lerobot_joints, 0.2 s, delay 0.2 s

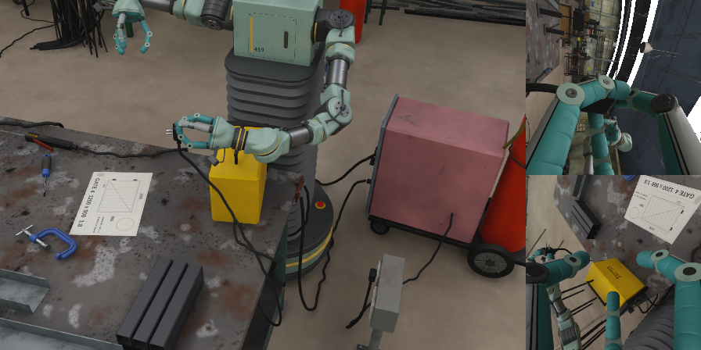R joints 146 87 -103 128 -109 99 9, 398 -370 1214, 65 22 -73, -74 -2 -67, 62, tips 0 -39 147, 34 19 146, -34 19 147. L joints 70 12 -56 57 -41 51 -57, 668 -101 1170, 17 -97 20, 63 26 73, 19, tips 0 5 139, 11 17 133, -3 -27 140. Torso joints 371. Camera 1711 428 2003, -72 -20 -66, -28 96 1
{"right_j1.pos": 146.4, "right_j2.pos": 87.0, "right_j3.pos": -102.8, "right_j4.pos": 128.3, "right_j5.pos": -109.4, "right_j6.pos": 99.5, "right_j7.pos": 8.9, "right_grip.pos": 44, "right_thumb_x.pos": 0.0, "right_thumb_y.pos": -38.9, "right_thumb_z.pos": 146.6, "right_index_x.pos": 33.5, "right_index_y.pos": 19.3, "right_index_z.pos": 146.4, "right_middle_x.pos": -34.1, "right_middle_y.pos": 19.4, "right_middle_z.pos": 146.9, "left_j1.pos": 69.8, "left_j2.pos": 12.1, "left_j3.pos": -56.5, "left_j4.pos": 57.2, "left_j5.pos": -41.4, "left_j6.pos": 50.8, "left_j7.pos": -57.1, "left_grip.pos": 14, "left_thumb_x.pos": 0.0, "left_thumb_y.pos": 5.5, "left_thumb_z.pos": 139.1, "left_index_x.pos": 11.3, "left_index_y.pos": 17.3, "left_index_z.pos": 132.9, "left_middle_x.pos": -2.5, "left_middle_y.pos": -26.9, "left_middle_z.pos": 139.6, "t1.pos": 371.4}

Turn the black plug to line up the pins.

{"right_j1.pos": 146.4, "right_j2.pos": 87.1, "right_j3.pos": -102.8, "right_j4.pos": 128.4, "right_j5.pos": -109.4, "right_j6.pos": 99.4, "right_j7.pos": 8.9, "right_grip.pos": 44, "right_thumb_x.pos": 0.0, "right_thumb_y.pos": -38.3, "right_thumb_z.pos": 146.7, "right_index_x.pos": 33.8, "right_index_y.pos": 19.3, "right_index_z.pos": 146.4, "right_middle_x.pos": -34.3, "right_middle_y.pos": 19.6, "right_middle_z.pos": 146.9, "left_j1.pos": 78.9, "left_j2.pos": 7.8, "left_j3.pos": -74.3, "left_j4.pos": 62.3, "left_j5.pos": -56.2, "left_j6.pos": 42.7, "left_j7.pos": -56.5, "left_grip.pos": 21, "left_thumb_x.pos": 4.0, "left_thumb_y.pos": -13.5, "left_thumb_z.pos": 121.2, "left_index_x.pos": -26.7, "left_index_y.pos": -3.6, "left_index_z.pos": 114.9, "left_middle_x.pos": 16.5, "left_middle_y.pos": 25.1, "left_middle_z.pos": 100.5, "t1.pos": 371.6}
